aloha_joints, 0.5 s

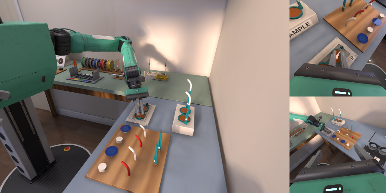R joints 29 49 3 141 -90 82 6, 432 -204 267, 44 72 -53, 84 -55 -4, 110. L joints 74 66 -91 119 -113 39 13, 566 226 28, 46 -47 -75, -72 -69 -1, 12. Torso joints 549. Base. Camera 839 -321 456, -37 80 -48, 90 43 2
[1.288, 1.156, -1.592, 2.082, -1.972, 0.676, 0.230, 0.11, 0.506, 0.857, 0.053, 2.460, -1.568, 1.438, 0.100, 1.00, 0.549, 0.000, 0.000, 0.000]

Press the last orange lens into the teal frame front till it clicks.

[1.280, 1.146, -1.598, 2.070, -1.968, 0.684, 0.227, 0.11, 0.517, 0.856, 0.045, 2.455, -1.568, 1.439, 0.102, 1.00, 0.547, 0.000, 0.000, 0.000]
